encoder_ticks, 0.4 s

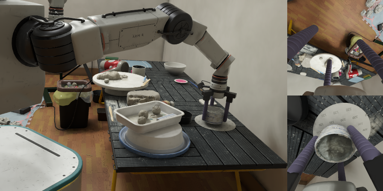R joints 106 21 10 45 2 -72 66, 767 -437 33, 0 0 -100, 82 57 0, 87. L joints 141 57 47 121 84 96 -158, 494 257 231, 0 0 -100, 0 100 0, 116. Torso joints 213. Camera -447 -851 529, 79 51 -33, 57 -82 9
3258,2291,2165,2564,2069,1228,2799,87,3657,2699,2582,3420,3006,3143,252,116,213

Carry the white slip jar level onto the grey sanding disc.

3243,2290,2166,2554,2069,1236,2794,83,3657,2699,2582,3420,3005,3142,252,116,213
